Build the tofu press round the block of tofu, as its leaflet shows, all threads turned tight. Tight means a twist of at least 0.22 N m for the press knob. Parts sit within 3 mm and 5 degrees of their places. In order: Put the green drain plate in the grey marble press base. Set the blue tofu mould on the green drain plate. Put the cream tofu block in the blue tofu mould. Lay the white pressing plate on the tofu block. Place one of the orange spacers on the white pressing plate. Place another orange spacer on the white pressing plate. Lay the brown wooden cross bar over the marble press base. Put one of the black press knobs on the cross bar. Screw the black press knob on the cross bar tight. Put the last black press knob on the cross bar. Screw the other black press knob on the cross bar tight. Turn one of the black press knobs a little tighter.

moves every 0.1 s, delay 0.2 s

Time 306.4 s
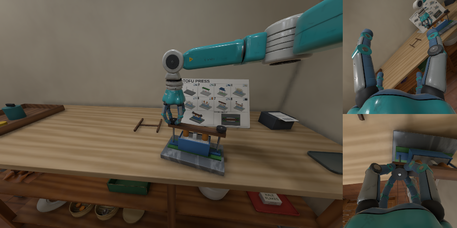C525 R500555351500600500533500406027t500479623i521500623m500520623r480500623e569490331 L397493241538507592593495463126t500573623i573500623m500427623r427500623e406538146 E469524

R501498501501559500500m499482491
R501499500500560500500
R501499500500556500500
R501499500500536500500
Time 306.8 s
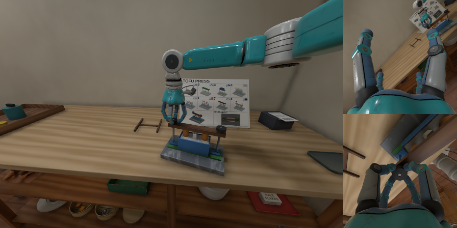C525 R500555351500600500450500413027t500480623i520500623m500521623r479500624e569492331 L397493241538507592593495463126t500573623i573500623m500427623r427500623e406538146 E469524

R500499499500514500500t500512494m499479490r524500487
Rm499479490r523500488
Rm499479490r522500488
Rt500510496i485500493m499484493r517500492
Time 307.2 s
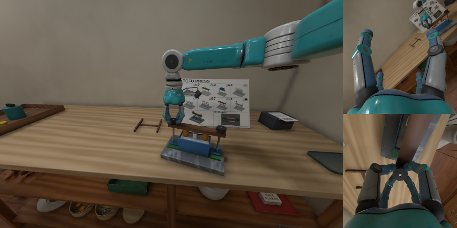C525 R500555351501600500427500432028t500480623i520500623m500521623r479500624e569493331 L397493241538507592593495463126t500573623i573500623m500427623r427500623e406538146 E469524

Rt500503499i495500498m500494498r506500498
Rt500499500i501500500m500501500r499500500
Rt500498500i502500500m500502500r499500500
Rt500498500i504500500m500503500r498500500
Rt500497500i504500500m500504500r497500500
Rt500495500i506500500m500506500r493500499
Rt500495500m500504500r495500499
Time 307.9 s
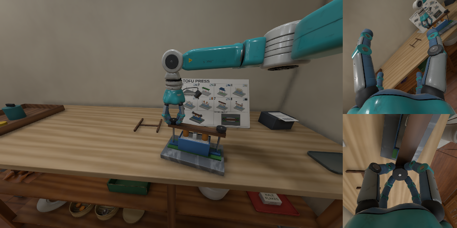C525 R500555351501600500426500433034t500477623i523500623m500524623r477500624e569493331 L397493241538507592593495463126t500573623i573500623m500427623r427500623e406538146 E469524

hold
Ri502500500
hold
hold
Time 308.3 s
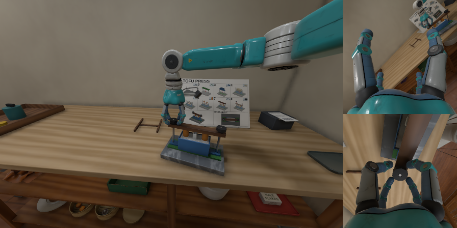C525 R500555351501600500425500433044t500472623i528500623m500529623r471500623e569493331 L397493241538507592593495463126t500573623i573500623m500427623r427500623e406538146 E469524

R501484499502500501500t500492500i508500500m500508500r492500500
R501471499505500503500t500483500i517500500m500516500r484500500
R503466496513500508500t500484500i517500500m500516500r484500500
R505468492520500513500
R508470490524500516500
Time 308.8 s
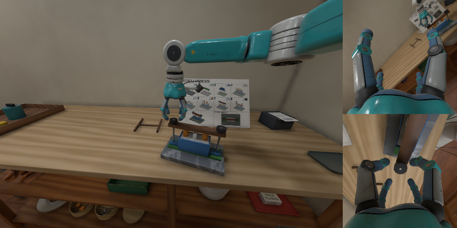C525 R501544350492599514425503434073t500456623i543500623m500543624r457500623e575489331 L397494241538507592593495463126t500573623i573500623m500427623r427500623e406538146 E469524

R508473489525500516500r497500500
R508476487524500515500
R508477486522500514500e528496490
R507480487518500512500
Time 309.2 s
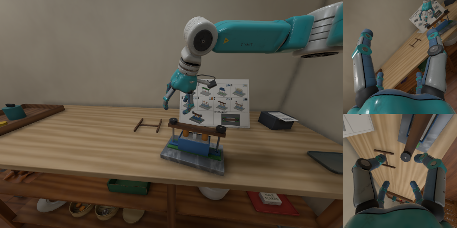C525 R503534347472586544424508436078t500454623i547500623m500546623r454500623e590485328 L397493241538507592593495463126t500573623i573500623m500427623r427500623e406538146 E469524

R506484490513500508500
R504490495506500504500e508503496
Re504504498
hold
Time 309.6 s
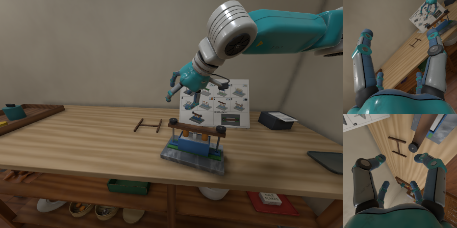C525 R506527343462571559423510437079t500454623i547500623m500546623r453500623e597485325 L397494241538507592593495463126t500573623i573500623m500427623r427500623e406538146 E469524

hold
R500499499
hold
hold
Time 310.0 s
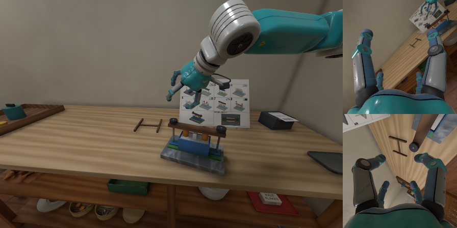C525 R506527343462571559423510437079t500454623i547500623m500546623r453500623e597486325 L397494241538507592593495463126t500573623i573500623m500427623r427500623e406538146 E469524

hold
hold
hold
hold
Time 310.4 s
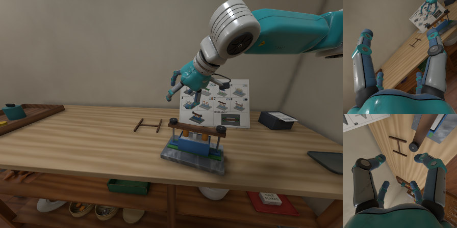C525 R506527343462571559423510437079t500454623i547500623m500546623r453500623e597486325 L397494241538507592593495463126t500573623i573500623m500427623r427500623e406538146 E469524

hold
hold
hold
hold
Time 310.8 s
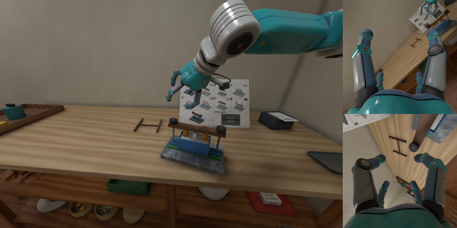C525 R506527343462571559423510437079t500454623i547500623m500546623r453500623e597486325 L397494241538507592593495463126t500573623i573500623m500427623r427500623e406538146 E469524

done
